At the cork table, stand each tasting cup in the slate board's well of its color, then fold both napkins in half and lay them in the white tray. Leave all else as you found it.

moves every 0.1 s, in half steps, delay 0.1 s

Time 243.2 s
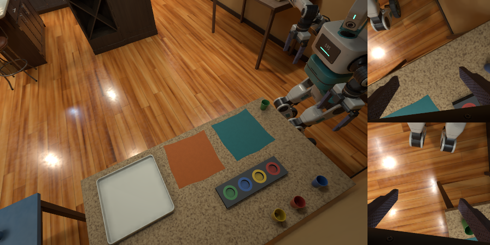C554 R653691506500600500511500401128e667636579 L660696385500600500510500401128e734643390

hold
B503500497
B512500488
B523499475
L494502502 B535499463
R496502502 B544498452
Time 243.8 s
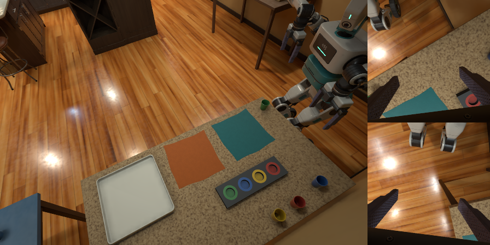C554 R646691510500600500505500400128e665636581 L647696389500600500505500400128e724644390

B552498443
L496500502 B559497437
R498500502 B563496433
B565495430
B565495429
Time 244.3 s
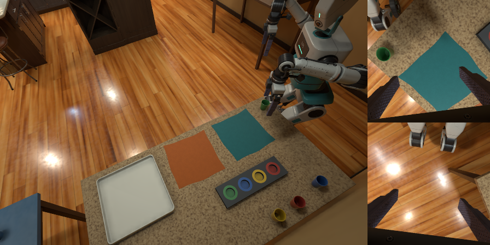C554 R616691533500600500482500402128e652636597 L589696416500600500482500402128e668643398

R502500502 B563496431
B559497436
B553497443
B545498451
B536498461
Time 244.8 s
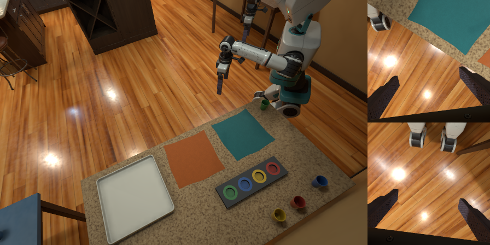C554 R592691565500600500459500409128e642636619 L537696457501600500459500409128e607643422

R502498498 L504500496 B525499473
B513500485
R502498496 L504498496 B505500497
B505500507
L500500498 B510500515
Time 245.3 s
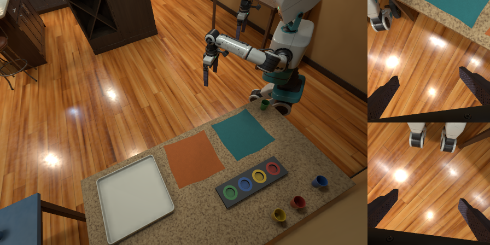C554 R586691575500600500453500412128e639636627 L525696471500600500453500412128e588643434

B518501523
R498502500 B525501531
R498502498 L500502498 B530501538
B535501545
B541502552
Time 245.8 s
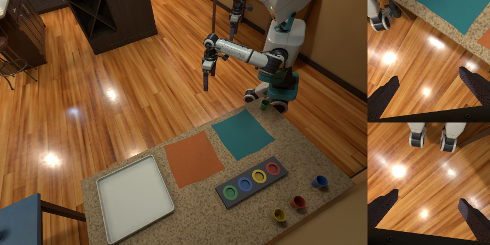C554 R571691570500600500463500407128e621636628 L521696460500600500463500407128e589644431

B546503558
B549503564
L500500498 B552503569
B556504573
R498500498 B559504576
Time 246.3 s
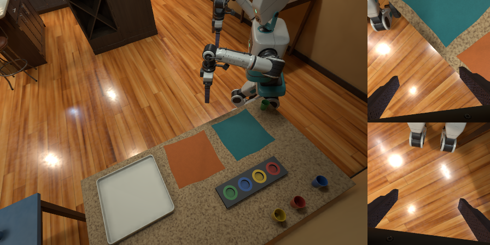C554 R540691555500600500486500401128e576636624 L518696436500600500486500401128e590644424

B561504579
B562505581
B563505582
B563505582
B562505582
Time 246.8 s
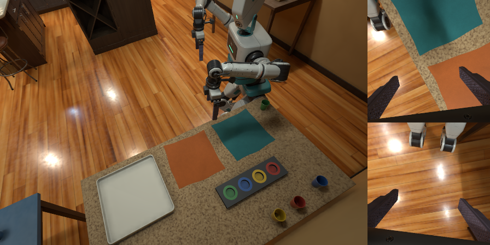C554 R506691526500600500517500401128e521636603 L522696406500600500517500401128e594644417

L502500500 B561505580
B560504578
B558504575
B555504571
B551503566
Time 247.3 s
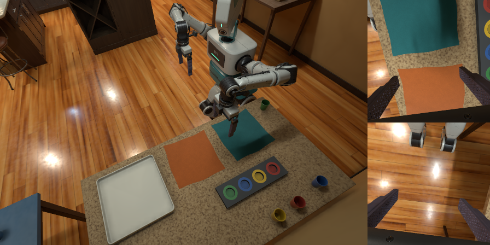C554 R484691489500600500545500411128e475636566 L534696379500600500545500411128e600644410

B547502561
B542502556
L500500500 B538502550
L500500500 B533502543
R500500502 B527501535
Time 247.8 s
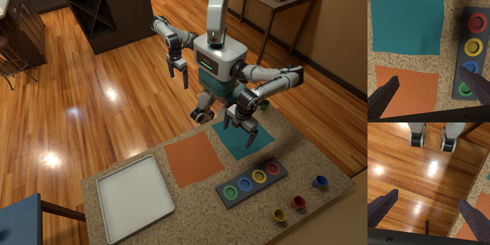C554 R475691459500600500563500423128e449636531 L548696363500600500563500423128e606644407

B521500527
L500498502 B515500519
R500498502 L498500500 B508500511
L498500500
hold
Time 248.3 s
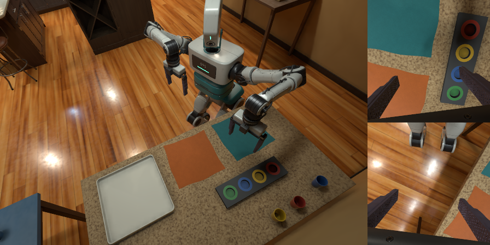C554 R473691448500600500569500428128e440636515 L553696357500600500569500428128e608644406

hold
hold
hold
B501500503
B502500509
B503500518
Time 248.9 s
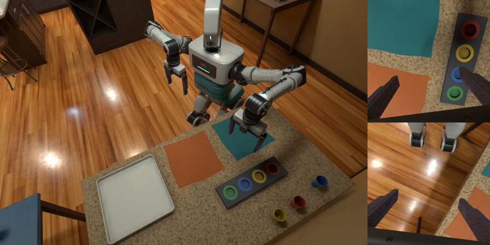C554 R474691448500600500569500428128e440636515 L553696358500600500569500428128e608644407

B505500527
L502500500 B507500535
B509500542
R502500498 B510501550
L502500500 B511501557
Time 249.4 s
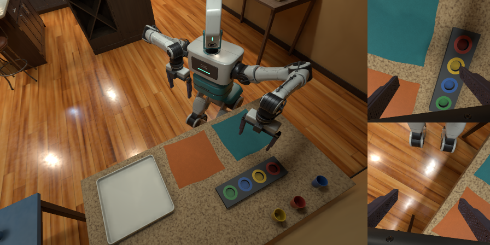C554 R479691439500600500577500436128e439636502 L568696358500600500577500436128e618644413

B512501562
B513501567
L500500500 B514501572
B515501576
B516501579
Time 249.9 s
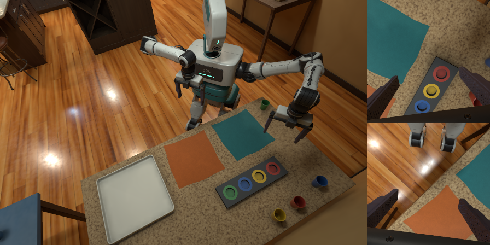C554 R495691421500600500590500456128e441636472 L601696364500600500590500456128e636644429

B516501581
L502500502 B516501581
L502500502 B516501581
B516501581
B516501580
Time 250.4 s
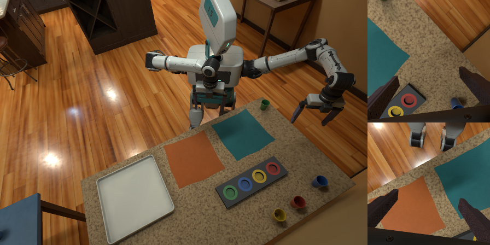C554 R519691405500600500599500486128e453636437 L638696383500600500599500486128e652644455

B515501577
B514501573
B513501568
B513501564
L498500498 B512501558
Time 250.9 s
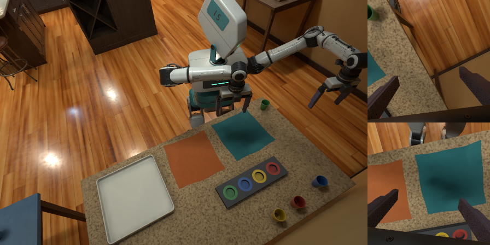C554 R546691397500600500599500514128e473636408 L666696409500600500599500514128e659644483

B510500551
B508500544
B507500537
B506500529
L500500498 B504500521
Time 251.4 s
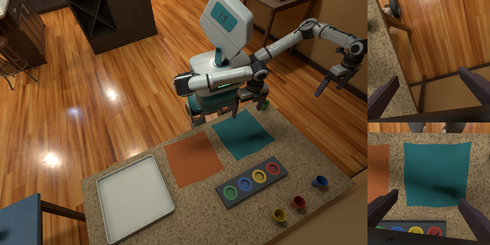C554 R564691396500600500595500533128e490636394 L680696431500600500595500533128e659644501

R498500500 B503500512
R496500500 L498500498
R498500498
hold
hold
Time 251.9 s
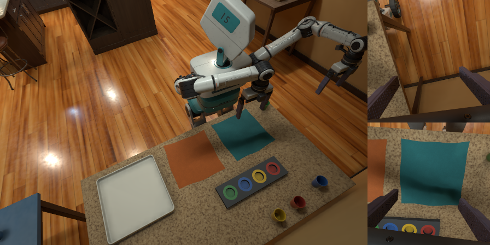C554 R568691396500600500593500537128e494636391 L682696435500600500593500537128e658644504

hold
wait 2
L502502500
L504506498498502498500
L506512496496506498500
L510516494496508496500
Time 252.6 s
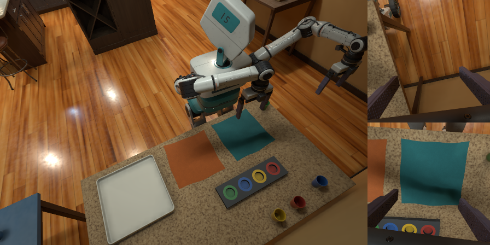C554 R568691396500600500593500537128e494636391 L683697435500600500593500536128e658644505

L512520489494510494500
L513524485492514492500e515528511
L517528483490516492500e517534513
L517530479488518491500e517536515
L517532475485520487500e517540517
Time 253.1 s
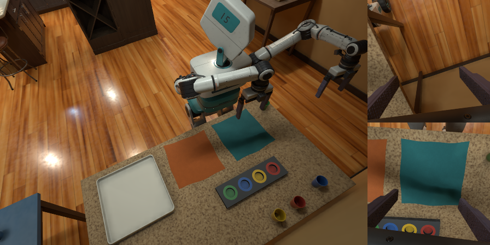C554 R568691396500600500593500537128e494636391 L686703431505600492597497525128e661650507

L517532469483524485500e517546517
L516530463481526485500e517552517
L512526457477528483500e517560517
L508524452475530479500e515566521
L504516444473532475500e513568517
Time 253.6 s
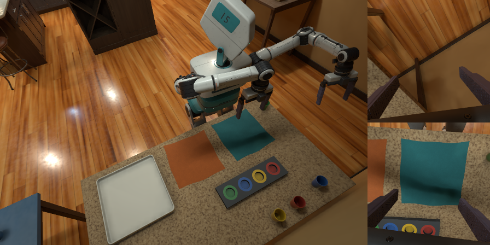C554 R568691396500600500593500536128e494636391 L690711422515595474599485504128e666663512

L499506438469534473500
L493496434465534470500
L487480433462534466500
L477462433458534462500
L471442435454534458500
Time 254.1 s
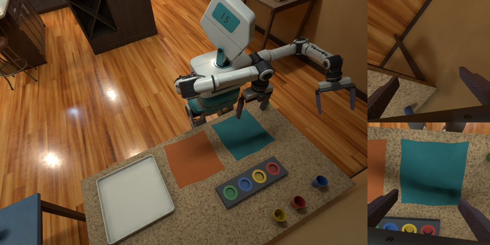C554 R568691396500600500593500537128e494636391 L689711405526576441588457482128e668683517

L467422437450530452500
L465406437446524450500
L469402435448520454500e491554486
L473418437458516462500e501526478
L473430441465514468500e505512474
